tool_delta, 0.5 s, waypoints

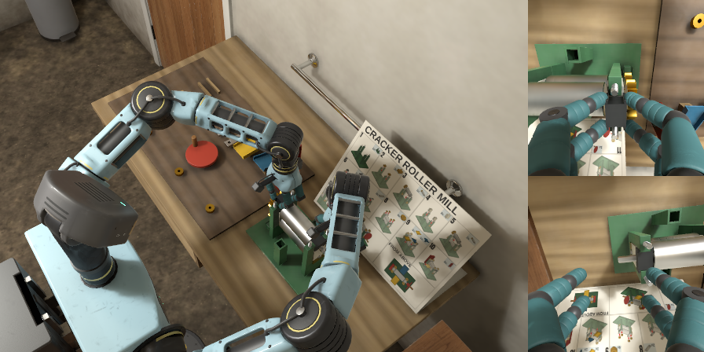R 167 1081 565, 0 100 0, -51 0 86, 66, tips 19 -41 131, 19 41 131, -19 40 131, -19 -40 131. L 45 1117 711, 1 100 -1, -58 2 81, 17, tips 19 16 130, 19 -17 130, -19 -16 130, -19 17 130. Base. Camera 2119, 0 82 57, 100 1 0

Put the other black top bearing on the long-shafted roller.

R500500500500500500501t500500500i500500500m500500500r500499500 L502502503499499500485t500482492i500530484m500529484r500471485 B500501500
